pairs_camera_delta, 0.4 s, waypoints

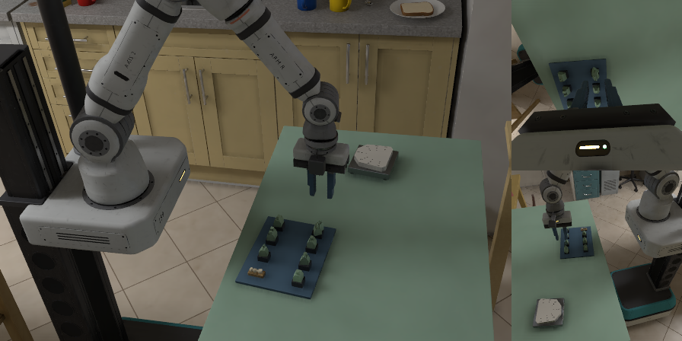R 146 45 1322, 8 79 60, 94 14 -31, 29. Base. Camera 968, -8 -80 -60

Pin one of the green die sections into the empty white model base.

position x=-5 y=+60 z=+30 rotation rx=-0.1 ry=+0.7 rz=+0.0 | base forward=+0 left=+0 turn_left=+0.0
